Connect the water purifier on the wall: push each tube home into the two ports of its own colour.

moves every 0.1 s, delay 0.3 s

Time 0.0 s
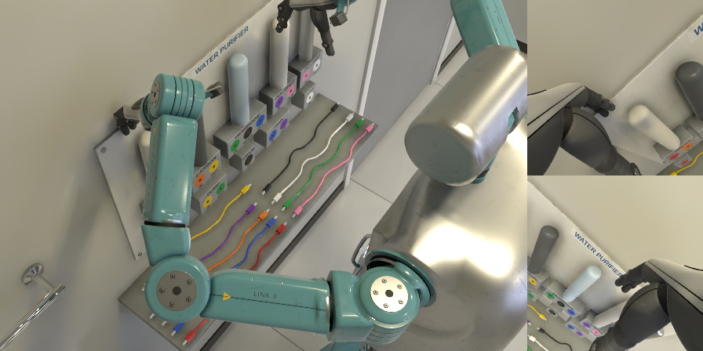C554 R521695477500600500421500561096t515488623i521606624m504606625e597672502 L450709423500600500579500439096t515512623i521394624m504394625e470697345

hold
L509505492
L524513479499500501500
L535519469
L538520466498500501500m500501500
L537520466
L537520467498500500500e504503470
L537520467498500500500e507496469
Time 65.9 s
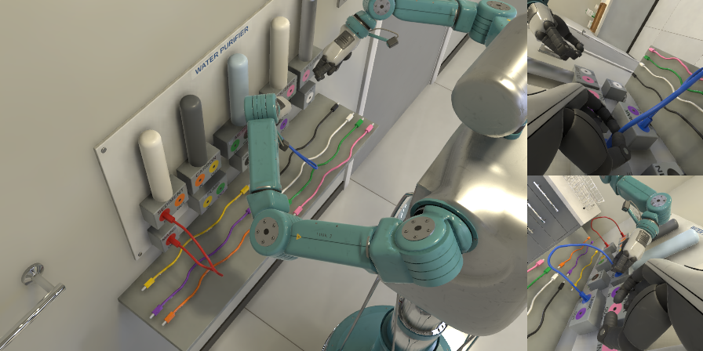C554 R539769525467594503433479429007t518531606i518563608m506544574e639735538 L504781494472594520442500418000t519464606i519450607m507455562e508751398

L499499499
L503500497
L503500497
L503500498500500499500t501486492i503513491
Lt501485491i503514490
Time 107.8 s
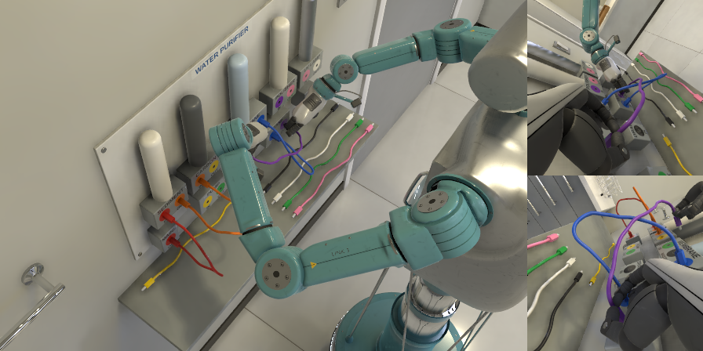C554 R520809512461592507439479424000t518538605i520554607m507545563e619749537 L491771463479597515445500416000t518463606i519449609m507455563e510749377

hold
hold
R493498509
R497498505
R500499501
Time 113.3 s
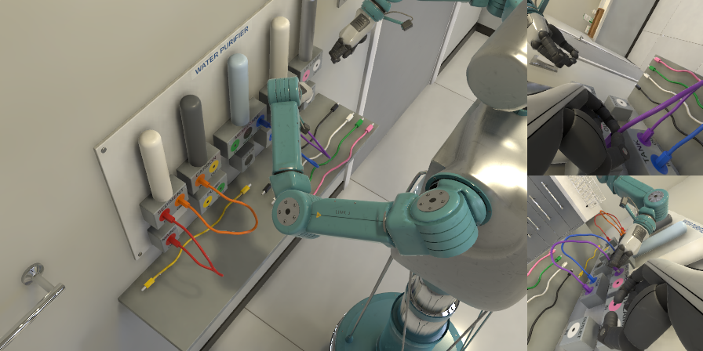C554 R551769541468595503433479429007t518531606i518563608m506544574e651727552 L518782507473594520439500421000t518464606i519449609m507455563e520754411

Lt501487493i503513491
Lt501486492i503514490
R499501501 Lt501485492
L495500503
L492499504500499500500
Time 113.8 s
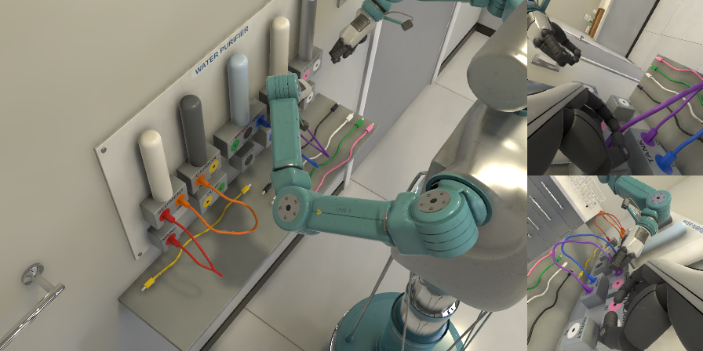C554 R551769541468595503433479429007t518531606i518563608m506544574e651727552 L517781508473594520439500421000t518464606i520449608m507455563e520752413

L489499506500498500500
L487499507500497500500
L485499508500497500500i503514490
L483499508500497500500
L484499507500497500500
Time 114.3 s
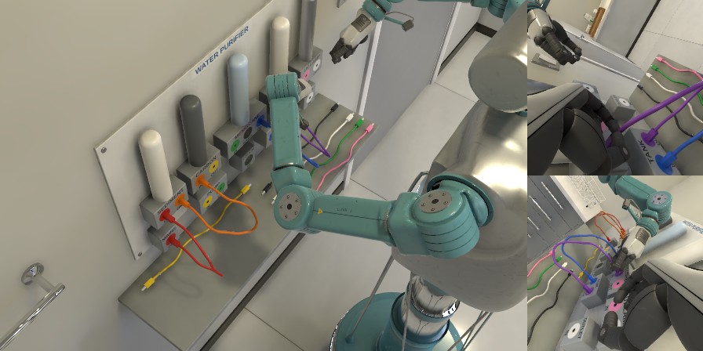C554 R551769541467594503433479429007t518531606i518563608m506544574e651727552 L517781508474595519440500420000t518463606i519449608m507455563e520752414

hold
hold
hold
L489499504
L494499501
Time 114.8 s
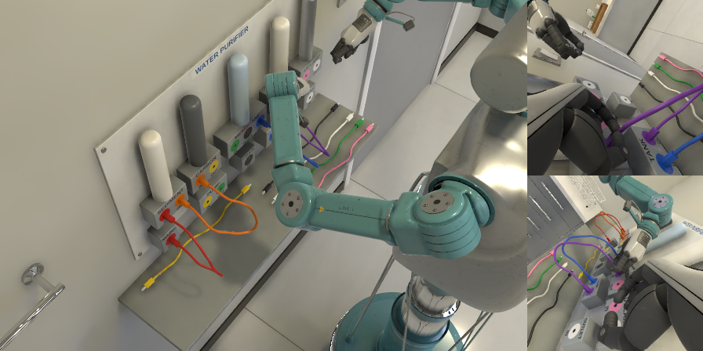C554 R552769541467594503433479429007t518531606i518563608m506544574e651727552 L516781509474595518442500418000t518463606i520449608m507455563e520751415

L499500499
L503500498
L503500498
L503500498t501487493i503513491
Lt501486492i503514490
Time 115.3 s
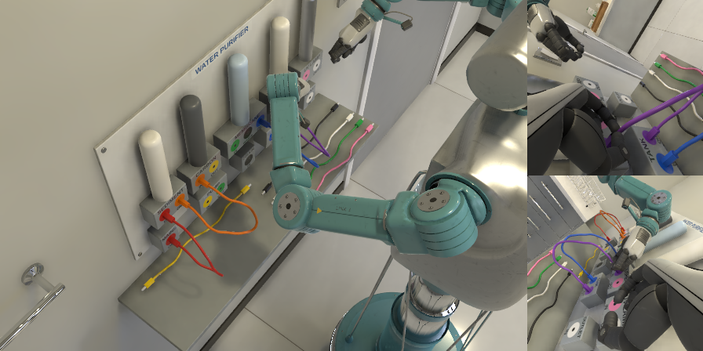C554 R550770541468595503433479429007t518531606i518563608m506544574e651727552 L517781509473594519443500418000t518463606i519449608m507455563e520752414

Lt502485491i504515489
hold
R504506499500503500500i500498499 Lt502487492i503513490m500500501
R512518500500508499500t501505498i501495498m500500498 L502500499t501494496i501503495m500500504
R518527500500512498500t500502499i500498499m500500499 L501500499t500502499i499493498m500501509
R519529500500513498500t501506498i501495498m500500498 L501500500t500506500i499489499m500501507
R519529499500514498500t500498501i500502501m500500501 L503496499t500507501i499489500
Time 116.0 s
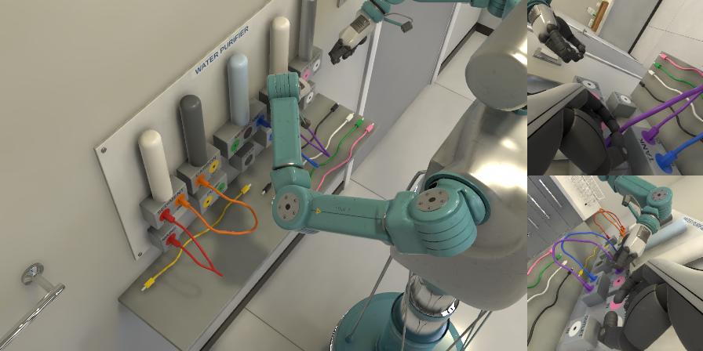C554 R551772541468595504430480431006t518531606i518562607m506544574e652727552 L517781509473595518443500418000t518463607i519449609m507455563e520753413

R519530500501514498500 L506491496t500506501i499493501m500500502
R518530500501513498500 L510487491500498500500t500501500i500499500m500500502
R518529500500513498500 L515488484500495500500t500499500m500500504
R518529500500513498500 L521492475500491499500t500498500i500502500
R518528499500513498500 L528496466500487499500
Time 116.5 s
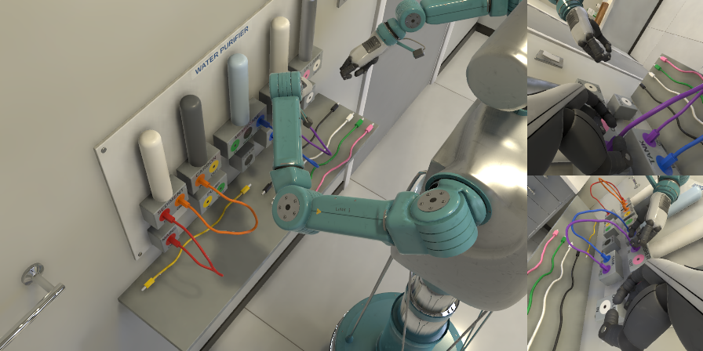C554 R561787542474596512415483450004t518533606i518561607m506544574e662728551 L518779508473595518443500418008t517470607i518436608m507456571e520752413

R517526499500514498500 L532498461500483499500
R516525500500514498500 L533498460500482499500
R515523500500514497500 L533498460500482499500
R514521500500513497500 L533499460500482499500
R513519499501513498500 L529503463499482499500
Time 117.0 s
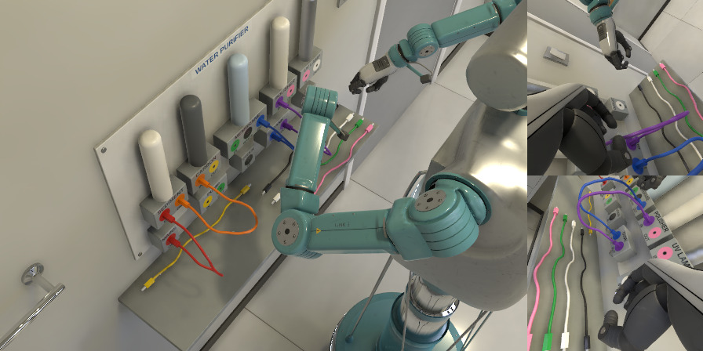C554 R571802542481597517405486472005t518532606i518562607m506544574e669732549 L531775491471595513463501407006t517468607i518438608m507456574e520759402

R513517499501514498500 L522508467499482499500
R511515498500514498500 L514515473499482499500
R510513498500514498500e502509496 L505522480500482499500
R510513498501514498500 L498528485500481499500
R510513499501513498500 L494531487500481499500
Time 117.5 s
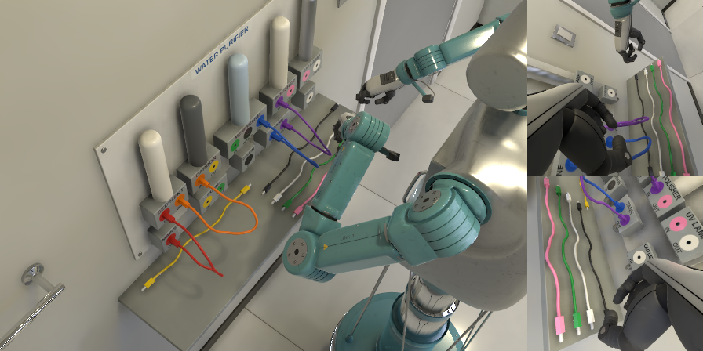C554 R579812541490597521401490497005t518532606i518562607m506544574e673739545 L546777472470595503495502400006t518468607i518438608m507456574e525767394

R511513498500513498500 L493532488499482499500
R511513498500513498500 L493532488499482499500
R511513498500514498500 L492533488500481499500
R510513498501514498500 L492534488500481500500
R510513497501513498500 L493535487500482500500
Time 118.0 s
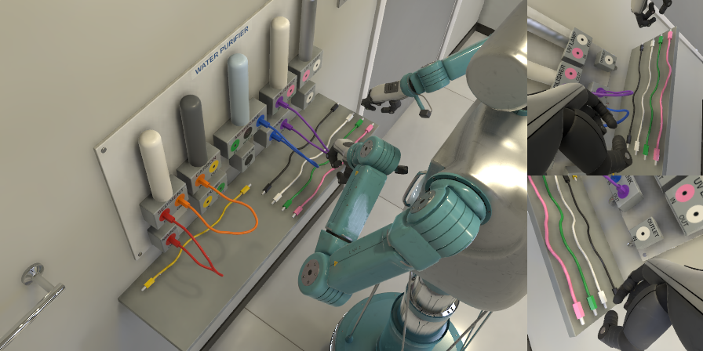C554 R584819540499597523402494521005t518532606i518562607m506544574e674744543 L544792464472596493528501404006t517468607i518438608m507456574e533775386

R511514498500513498500 L493536487501482499500
R511514498500513497500 L491538486501482499500
R511513498500513497500 L490540485500481500500
R510513498500514498500 L491543484500481500500
R511513498500514498500 L491544484500482499500e514505491
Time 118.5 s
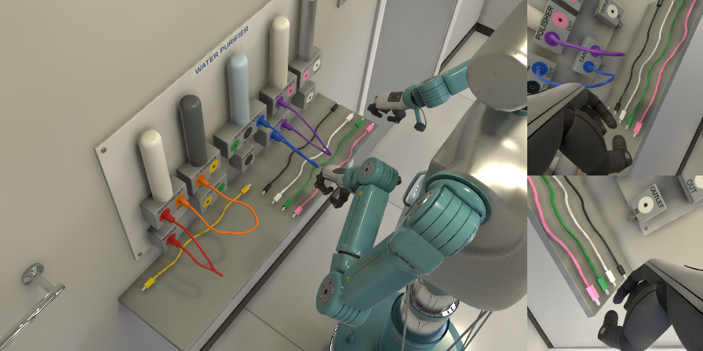C554 R590826539508597522410497544005t518532606i518562607m506544574e673751539 L540811457478596485559501419006t517468607i518438608m507456574e542780377

R508510498501510498500 L493534487500486499500e509503494
R504505499501505499500 L496517493500493500500
hold
hold
hold
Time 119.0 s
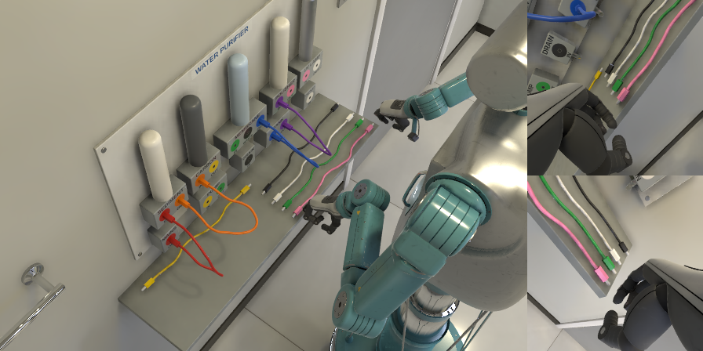C554 R596832538516597520422500562005t518532606i518562607m506544574e672757536 L536831449485596479580500440006t517468607i518438608m507456574e550783372

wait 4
R499500500
hold
hold
hold
R479500497502499503500 L491502520502500503500
R459502494505499507500e473520493 L482504539504501505500
R457505495505499507500 L478505546505502506500
R468507497504499505500 L480506541505502506500
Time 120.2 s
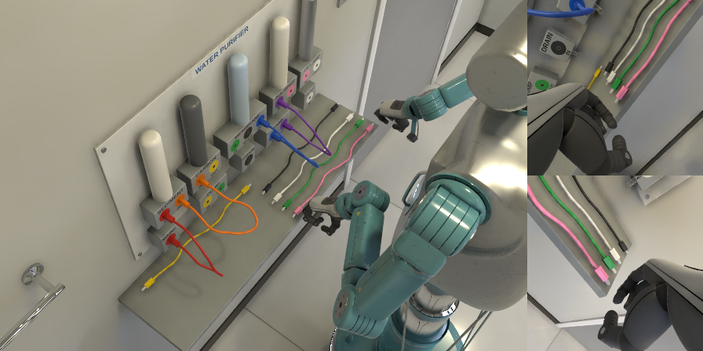C554 R595832538516597521422499563005t518532606i518562607m506544574e670759535 L536831449484596479580500441006t517468607i518438608m507456574e550783374

R483510498 L488509527504502504500
R495513498 L495512512
R500513499 L499514503
R500510500 L500514501
R500505500 L500510500e499499501
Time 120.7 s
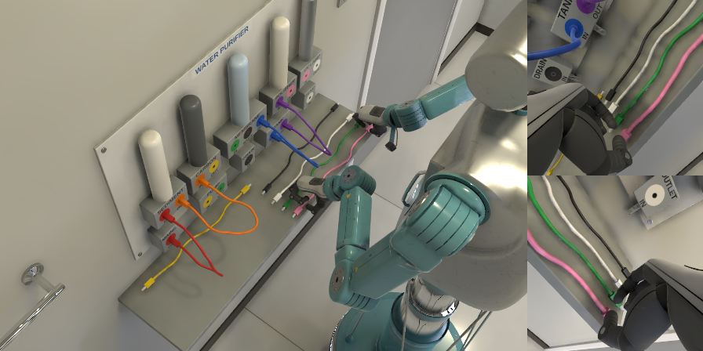C554 R578835537507596527422489561005t518532606i518562607m506544574e660766531 L527834468475596486578511439006t517468607i518438608m507456574e550784387

hold
hold
hold
hold
R500500501499500498500t500504500i500497500 L500501500498500498500t500498500i500504500
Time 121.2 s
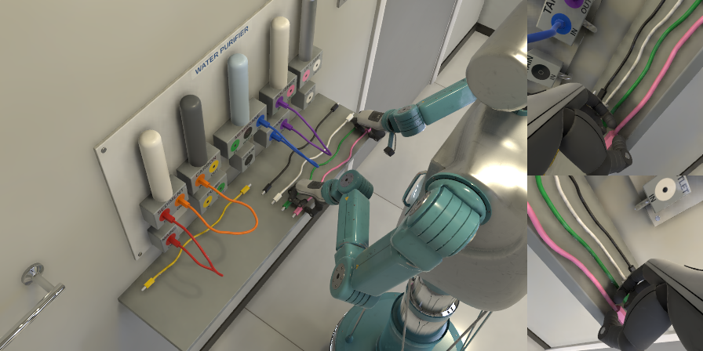C554 R578839536507596527422489561005t518532606i518562607m506544574e659768530 L526840469475596487578512439006t517468607i518438608m507456574e550784388

R499501501497500495500t500505500i500495500 L499501500495500495500t500497500i501505500
R498501501496500493500 L498501501494500494500t500497500i501505500
R498501501496500493500i501495500 L498501501495500494500t500497500i501505500
R499500501497500496500i501495500 L500500501497500496500i500505500
R500499500 Lt500503500i500505500
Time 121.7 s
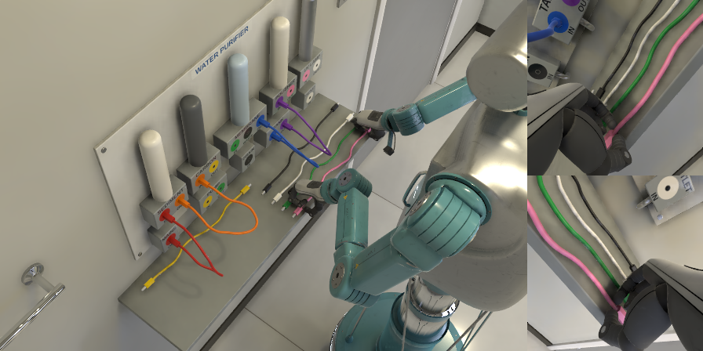C554 R578840536510596525421492561002t518535606i518560608m506544574e658768530 L527840469478596484578507438003t517466606i518441608m507456574e550783389

R502495499t499502500i500495500 L502496499t500503500i500505500
R503491498t499503500i500495499 L502491498i501505499
R503488498499500500500t499504500i500494499 L502487498i501505499
R502488498t499501499i500498499 L502488498t500497498i501503498
R502492499t500506496i501494496m500500499 L502493498t500495498i501504497m500500498
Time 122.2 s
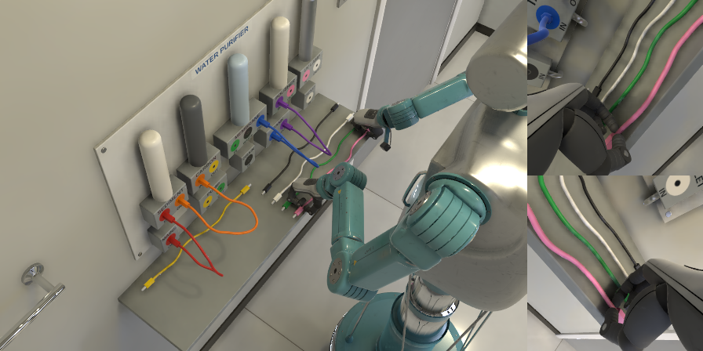C554 R578839536516596521421500561000t518536607i519555609m506544574e656767531 L527839469484596479579500438000t518467607i519447608m507456574e549783391

Rt500509495i502491494m500500497 L501497499t500495498m500500497
Lt500495498i501504497
Rm500500497 Lt500495498i501505497m500500497
Rm500500497 Lt500494497i501506496m500500497
Rm500500497 Lm500500497
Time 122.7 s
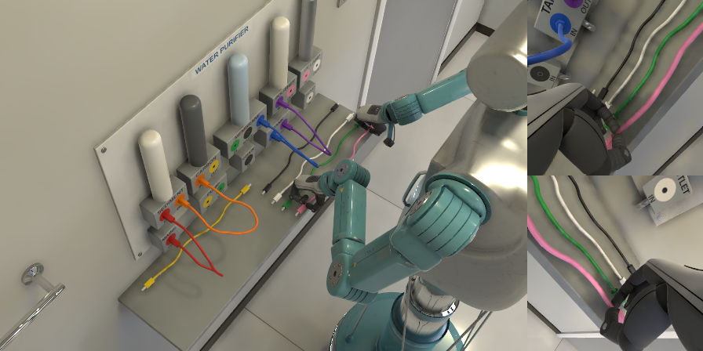C554 R579834536516597520421500561000t519537607i519553609m506544573e658765532 L528835468484596479579500438000t518466606i520449608m507456573e548783390

Rm500500497 Lt500493497i500507496m500500497
Rm500500497 Lm500500497
Rm500500497 Lm500500497
Rm500500497 Lm500500497
Rm500500497 Lm500500497
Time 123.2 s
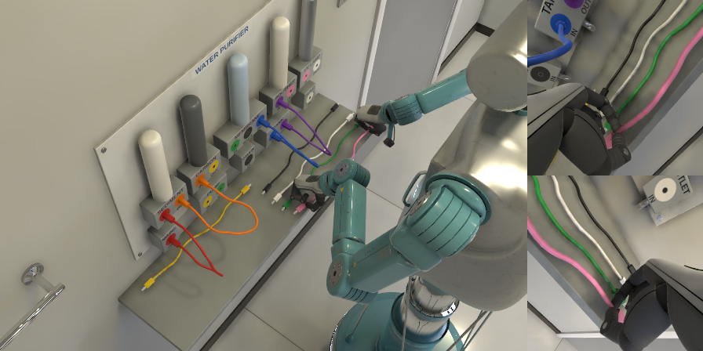C554 R579834536516597520421500561000t519537607i519553609m506544568e658765532 L528835468484596479579500438000t519465606i522450608m507456569e548783390

hold
R500499500500498501500m500501498 L501499500501502500500m500499498
R500495499500492501500 L508496499500508500500
R501492497500486502500 L516492498500515501500
R502490496500483503500 L520490498500518501500
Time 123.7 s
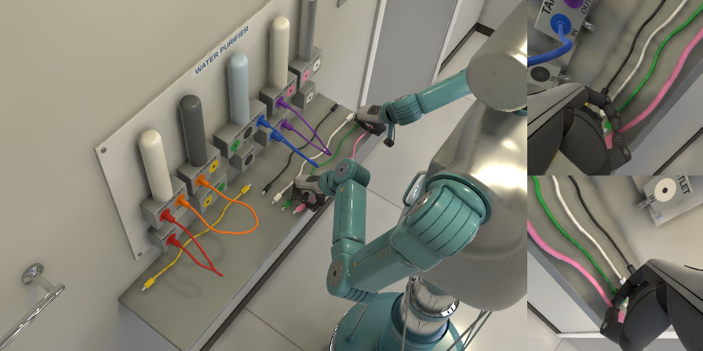C554 R579834536516597520421500561000t519537607i519553609m507544564e658765533 L528834468483596479579500438000t519465606i522450608m507456564e548783389

R502490496499483503500 L520490498500518501500e490496486
R501490496499483503500 L519490498500518501500
R501490497499483503500 L519490498500519501500
R501490497500483503500 L519490498499519501500
R501488497500483503500e509480511 L519489499499518502500
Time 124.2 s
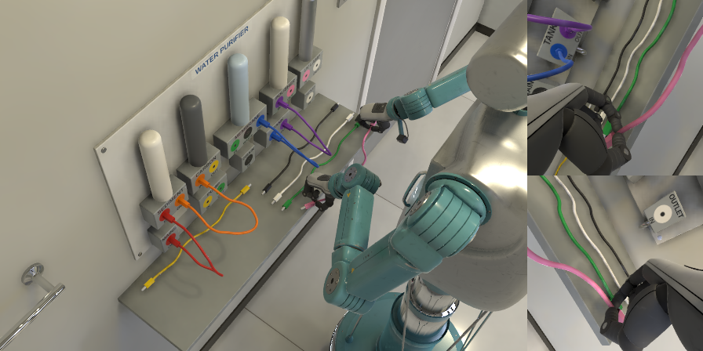C554 R580831534507597523409497541000t519537607i519553609m507545563e664760536 L535831467478596484561501421000t519465606i522450608m507455563e546782384

R502486497500482502500 L519487501500518502500
R502482498499482502500 L518485503500519501500
R502476499499483503500 L517480506500519501500
R502470500499483503500 L517476509500518501500
R502464501500483503500 L516471513500518501500
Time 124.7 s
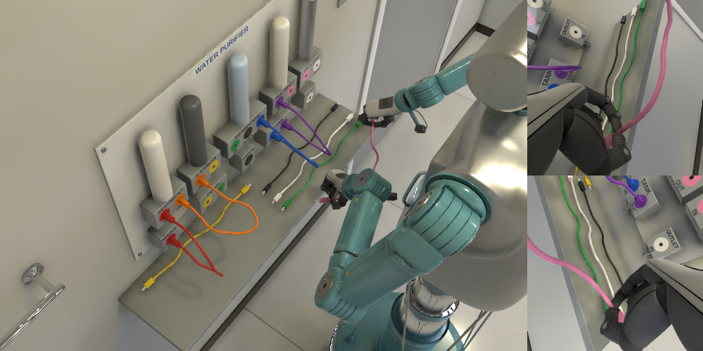C554 R580824533495597523401492511000t519537607i519553609m507545563e669750541 L545825467470595492531502405000t519465606i522450608m507455563e541780379

R502459501500483503500 L515468516499518501500e483488520
R502457501499483502500t500509495 L514467517499519501500
R502456502499483502500t500510494i502490494 L514466517500519501500
R502457502500483502500t500512493i502489493 L515466517500518501500
R503457502500482502500t501513493i503487492 L515466517500518501500
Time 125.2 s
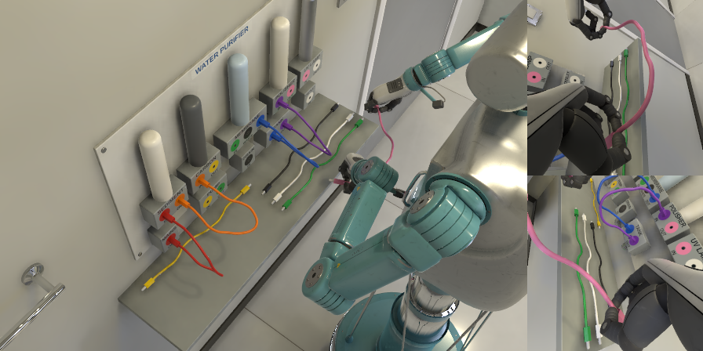C554 R580805532482597519404487476000t519537607i519553609m507545563e677730547 L554809474467594504494502400000t519465606i522450608m507455563e532774386

R502457502499482502500t501514492i503486491 L515466518500518501500
R501458502499483503500t501515491i503485490 L512467518499518501500
R498463503499484503500 L507470519499516501500
R494469506499486502500 L499475521500514501500
R488478509499490501500 L486483525500511500500
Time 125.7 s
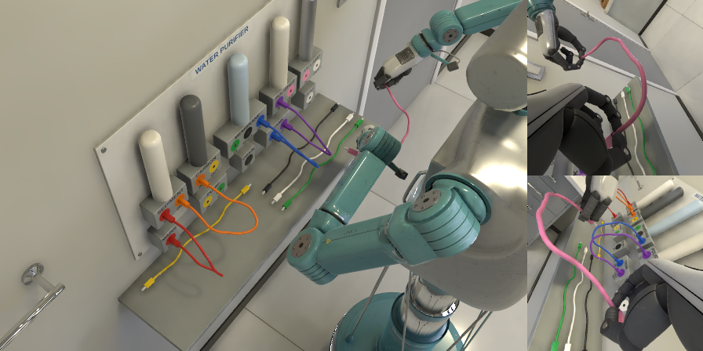C554 R581785533474596513415484451000t519537607i519553609m507545563e681720547 L561793483468594514464502407000t519465606i522450608m507455563e527768397

R483486513499493501500 L474490528500508500500
R478494516500495501500 L465496530500505500500
R476498518500496500500 L460499531500503500500t500491496i499508495
R476500519500497500500 L459500532501503500500t500492496i499507495
R476500519500498501500e472503507 L460500531501503500500t500490496i500509494
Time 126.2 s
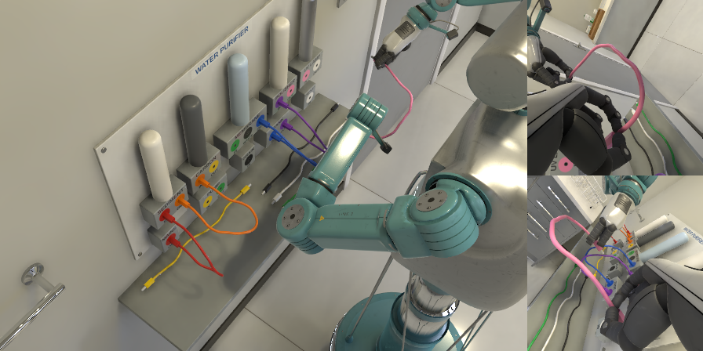C554 R577770537469595505428480434000t519537607i519553609m507545563e678719548 L558782495470593520444500417000t519465606i522450608m507455563e522758408

R477501517 L464500527t501489495i503510493
R479500516501499500500 L468500524500501501500t501487494i503511492
R482500514 L474500520t501486493i503513491
R485500512 L481500515t501485492i503514490
R491500506 L489500508t501487493i503512491
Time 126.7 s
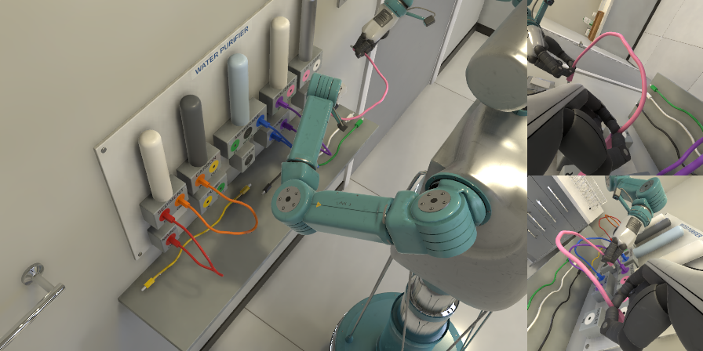C554 R564770546468595503432479430000t519537607i519553609m507545563e664722552 L537782511472593522439500420000t518465606i519450608m507455563e519750415

Lt500491496i502509494
Lt500493496i501507495
R501500500
hold
Lt499492497
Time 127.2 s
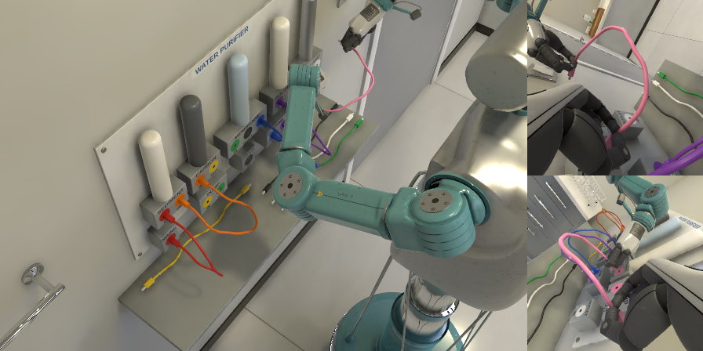C554 R558769551468595504432480429000t519537607i519553609m507545563e656723553 L528782518471593522439500421000t518464606i519449608m507455563e520747420

Li496506496
hold
L498498498
L494496496
L491495495
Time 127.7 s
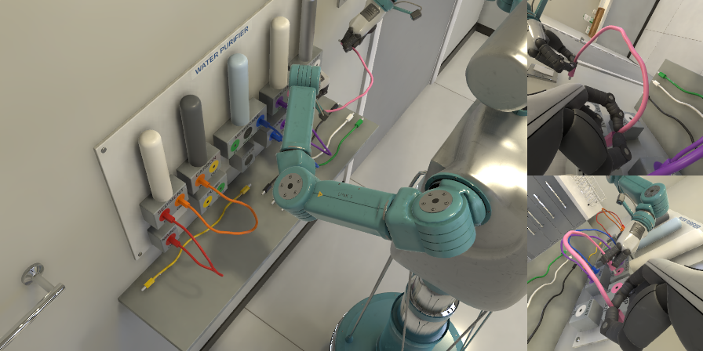C554 R558769551468595504432480429000t519537607i519553609m507545563e656723553 L529782518471593522439500421000t519465606i524451608m507455563e520747420

L491498495
L492500497
L494501499
L496501500
L498500501
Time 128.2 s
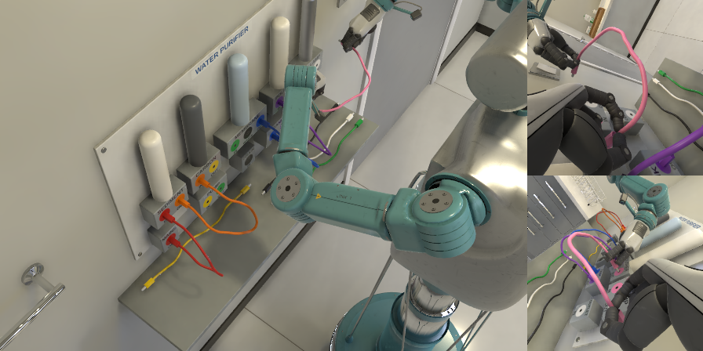C554 R558769551468595504432480429000t519537607i519553609m507545563e656723553 L526780516471593522439500421000t519465607i524451608m507455563e519747418

L498500502
L498500502
L497500502t499491496
Lt500490495i497507494
Lt500488494i497509494
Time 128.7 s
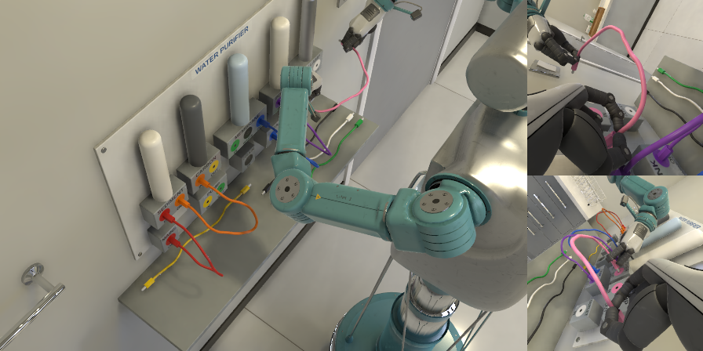C554 R558769551468595504432480429000t519537607i519553609m507545563e656723553 L524781516471593522439500421000t519465607i524451608m507455563e519746418

Lt500487493i498510492
Lt501486493i502513491
Lt501485492i503514490
L497499504
L499499507
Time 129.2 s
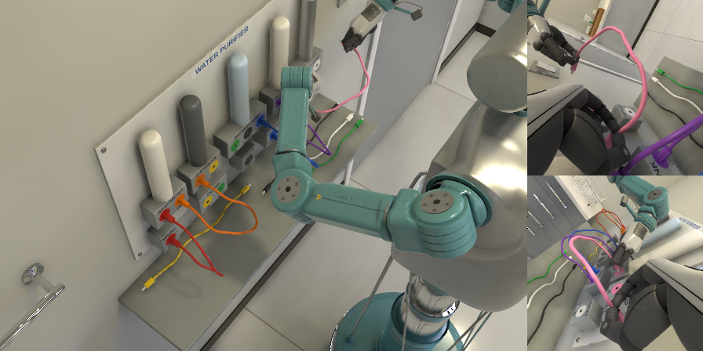C554 R558769551468595504432480429000t519537607i519553609m507545563e656723553 L524781515471593522439500421000t518465606i519450608m507455563e519746418

L499499508
L498500507
L496500507
L495500506
L496500505
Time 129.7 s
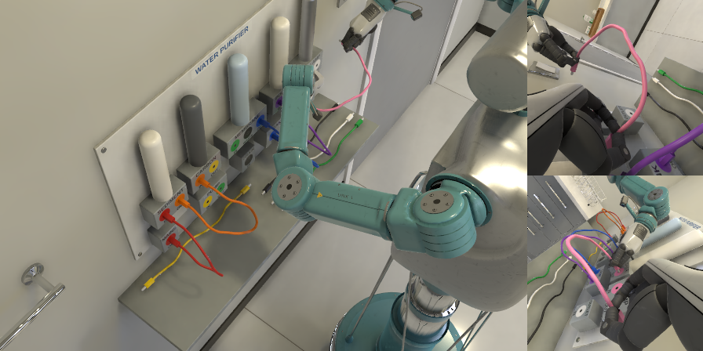C554 R558769551468595504432480429000t519537607i519553609m507545563e656723553 L525781517471593522439500421000t518464606i520450608m507455563e519746419

L496500504
hold
hold
L493499504501499501500
L491499506502498502500
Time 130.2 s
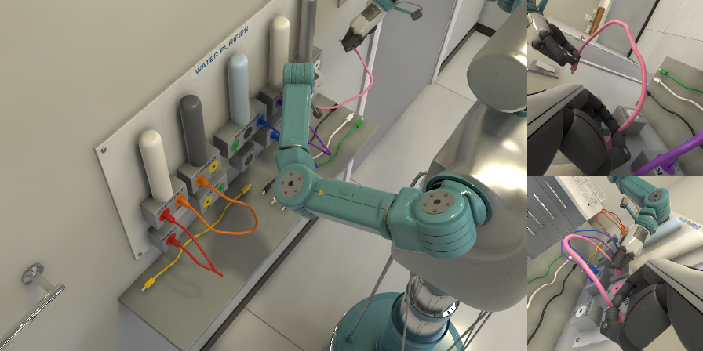C554 R558769551468595504432480429000t519537607i519553609m507545563e656723553 L525781518471593522439500421000t518465606i519450608m507455563e520746421

L488499507502498502500t501485492
L486499507502498502500
L485499507501498502500
L484499507502497503500
L484498507
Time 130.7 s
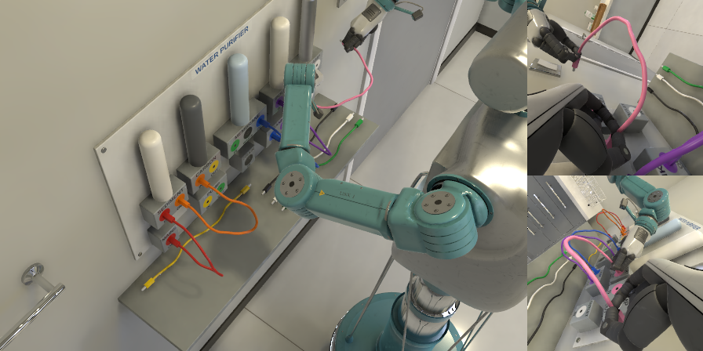C554 R558769551468595504432480429000t519537607i519553609m507545563e656723553 L524781519469592523441500419000t519464606i520450608m507455563e520746421

hold
hold
L489498504
L494499502
L499499500
